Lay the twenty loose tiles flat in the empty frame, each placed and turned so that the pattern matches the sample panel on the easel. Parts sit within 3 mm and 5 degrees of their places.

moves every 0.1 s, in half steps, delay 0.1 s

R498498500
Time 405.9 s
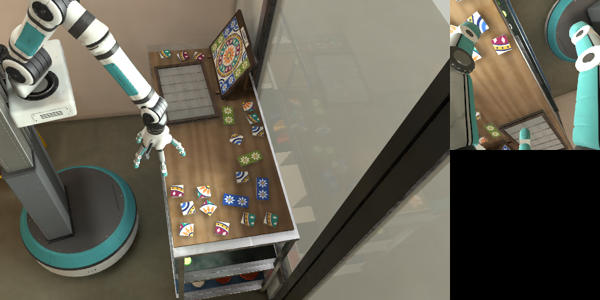C557 R468823450500600500465500594158t500410647i585472647m553573647r447573647l415472647e407683472

Ri502499499l498499499
Ri510497495l490497495
Ri519494489l481494489
Ri518494489l482494489
Ri516495489l484495489
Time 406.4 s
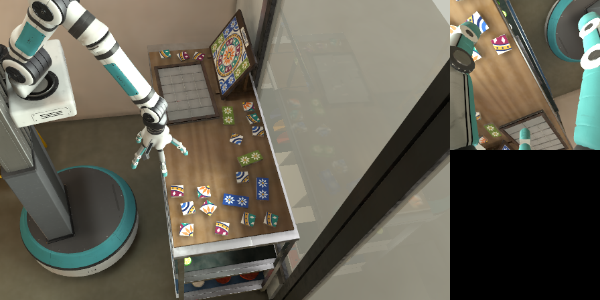C557 R469823450500600500465500594158t500410647i598468640m553573647r447573647l402468640e407683472

Ri512496491l488496491
hold
hold
R498500502
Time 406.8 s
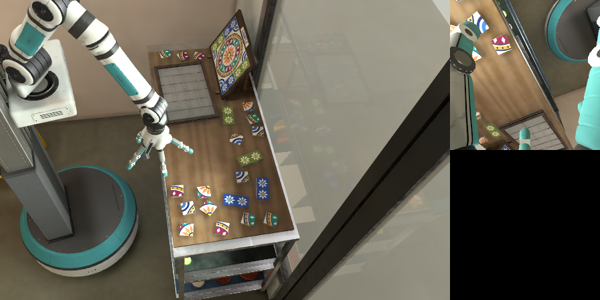C557 R469823449500600500465500594158t500410647i612463629m553573647r447573647l387463629e407683472

R493502509t500504500m498497500r502497500
R488508521500502500500t500507500m496494500r504494500
R480518538500506500500t500510500m494492500r506492500
R473528556500508500500t500510500m494492500r506492500
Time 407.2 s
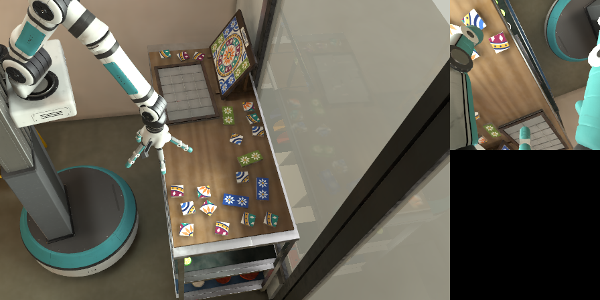C557 R466825454500600500467500595149t500417647i613463629m548567647r452567647l387463629e407682474

R470532562500508498500t500509500m494492500r506492500
R472534560500508498500t500507500m494492500r506492500
R480526542500506500500t500505500m494491500r506491500
R486516525500504500500t500505500m494491500r506491500
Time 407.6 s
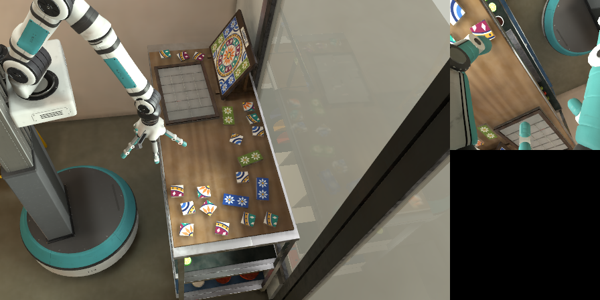C557 R461832466500600499473501596126t500428647i613463629m541557647r459557647l387463629e409683478

R491506511t500506500m494491500r506491500
R496502504t500507500m493491500r507491500
Rt500508500m493491500r507491500
Rt500508500m493491500r507491500
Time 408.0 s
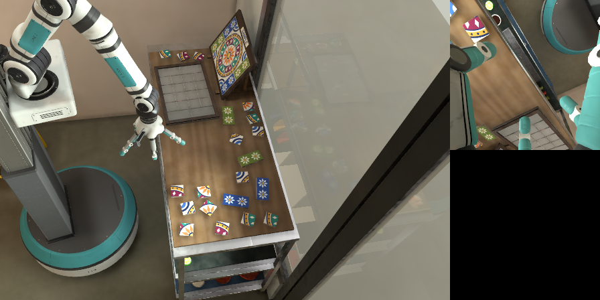C557 R460833467500600499473501596106t500434647i613463629m534547647r466547647l387463629e409683479

Rt500508500m493491500r507491500
Rt500508500m493491500r507491500
Rt500508500m497495500r503495500
Rt500509500m497495500r503495500
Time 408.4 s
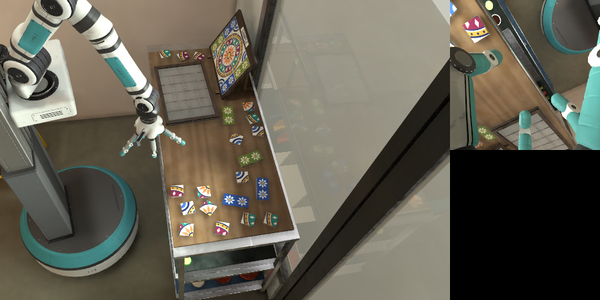C557 R460833467500600500473500596082t500445647i613463629m526537647r474537647l387463629e409683478

R496496498t500510500m497496500r503496500
Rt500511500
R498498500t500507498i499500501m495494498r505494498l501500501
Rt500501500i500500499m500500499r500500499l500500499
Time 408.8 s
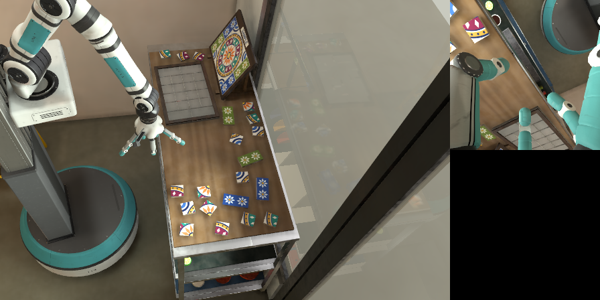C557 R460833467500600500473500596066t500457647i613463629m523532647r477532647l387463629e409683478

R498502500t500502500m501501500r499501500
R498514500e500516500
R498530500e500532500
R498542500i502499498l498499498e502544498
